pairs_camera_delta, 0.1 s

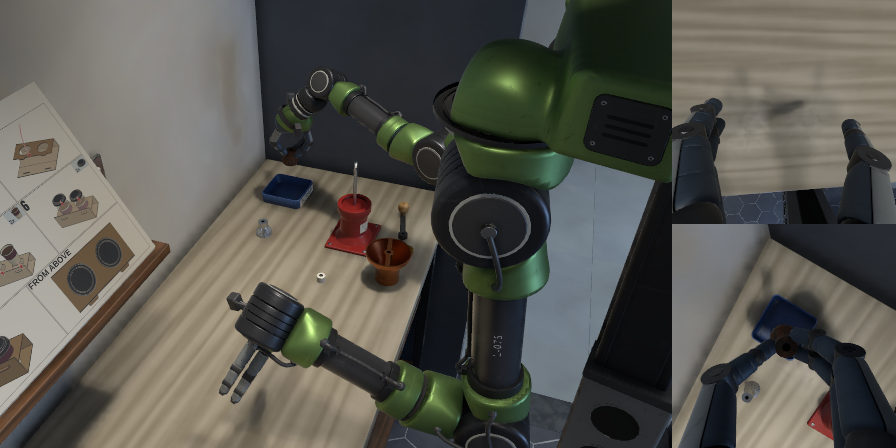R -117 -190 1624, -14 55 82, 96 -13 25, 14, tips 0 -16 144, 12 15 146, -12 15 146. L -135 230 1070, -34 63 70, 46 -54 71, 126, tips 0 75 145, 12 -74 147, -12 -74 147. Base. Camera 976, 1 -80 -60

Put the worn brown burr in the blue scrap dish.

R: position x=-10 y=+29 z=+35 rotation rx=+0.7 ry=-0.8 rz=+1.1 grip=-14 thumb thumb_x=+0 thumb_y=+14 thumb_z=-6 index index_x=+0 index_y=-11 index_z=-5 middle middle_x=+0 middle_y=-14 middle_z=-6 | L: position x=+0 y=+0 z=+0 | base forward=+0 left=+0 turn_left=+0.0
